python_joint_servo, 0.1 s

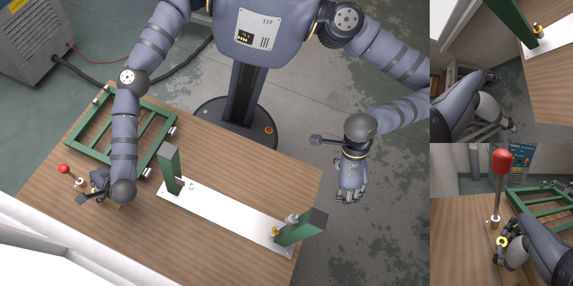R joints 69 15 -88 33 -134 98 -12, 648 -360 20, 31 -32 -90, -73 -68 0, 11, tips 18 28 107, 18 64 108, 6 44 67, -9 40 60, -21 39 54. L joints 59 76 -62 128 56 -94 61, 420 364 171, -27 15 -95, -92 -31 22, 96, tips 15 12 123, 21 -106 124, 4 -106 125, -13 -107 122, -28 -104 102. Torso joints 648. Base. Camera 816 46 966, -44 -8 -89, -29 95 6
right.servo_j([1.201, 0.267, -1.533, 0.583, -2.333, 1.719, -0.203])
right.gripper.move(0.011)
right.move_thumb(0.018, 0.028, 0.107)
right.move_index(0.018, 0.064, 0.108)
right.move_middle(0.006, 0.044, 0.067)
right.move_ring(-0.009, 0.040, 0.060)
right.move_little(-0.021, 0.039, 0.054)
left.servo_j([1.036, 1.328, -1.074, 2.234, 0.983, -1.638, 1.070])
left.gripper.move(0.096)
left.move_thumb(0.015, 0.012, 0.123)
left.move_index(0.021, -0.106, 0.124)
left.move_middle(0.004, -0.106, 0.125)
left.move_ring(-0.013, -0.107, 0.122)
left.move_little(-0.028, -0.104, 0.102)
torso.move(0.648)
base.move(0.000, 0.000, 0.000)

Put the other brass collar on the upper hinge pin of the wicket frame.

right.servo_j([1.259, 0.352, -1.538, 0.782, -2.326, 1.802, -0.209])
right.gripper.move(0.000)
right.move_thumb(0.017, 0.032, 0.104)
right.move_index(0.019, 0.056, 0.105)
right.move_middle(0.006, 0.044, 0.065)
right.move_ring(-0.009, 0.041, 0.057)
right.move_little(-0.021, 0.040, 0.052)
left.servo_j([1.036, 1.329, -1.074, 2.235, 0.983, -1.637, 1.071])
